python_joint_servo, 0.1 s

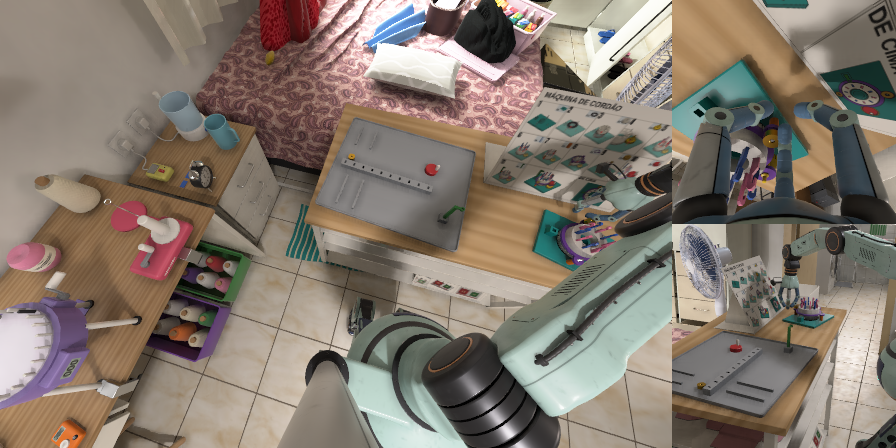R joints 41 67 39 7 67 33, 522 -456 61, 4 0 -100, 25 -97 1, 26, tips 0 -23 146, 17 12 146, -16 11 145. Torso joints 280. Base. Camera 26 225 704, 35 10 -93, 26 -96 0
arm.servo_j([0.708, 1.166, 0.673, 0.121, 1.176, 0.571])
arm.gripper.move(0.026)
arm.move_thumb(0.000, -0.023, 0.146)
arm.move_index(0.017, 0.012, 0.146)
arm.move_middle(-0.016, 0.011, 0.145)
torso.move(0.280)
base.move(0.000, 0.000, 0.000)

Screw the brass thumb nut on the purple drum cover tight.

arm.servo_j([0.720, 1.126, 0.756, 0.127, 1.135, 0.554])
arm.gripper.move(0.031)
arm.move_thumb(0.000, -0.024, 0.146)
arm.move_index(0.020, 0.013, 0.146)
arm.move_middle(-0.021, 0.012, 0.146)
